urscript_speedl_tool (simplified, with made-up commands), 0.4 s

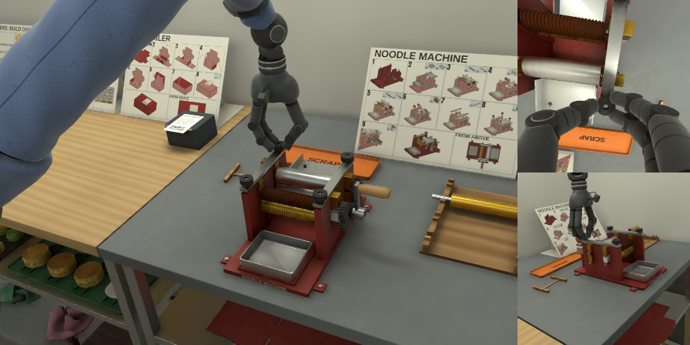R -13 577 1069, 0 100 0, -91 0 41, 15, tips 0 -19 175, 15 18 177, -15 19 177. Base. Camera 760, -6 52 85, 99 11 0

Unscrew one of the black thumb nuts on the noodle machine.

speedl(in_tool([-0.003, 0.001, -0.001, 0.00, 0.00, -1.79]), a=5)
rq_move(255)
set_thumb([0.000, 0.000, 0.000])
set_index([0.000, 0.004, 0.000])
set_middle([0.000, 0.000, 0.000])
set_base([0.000, 0.000, 0.000])
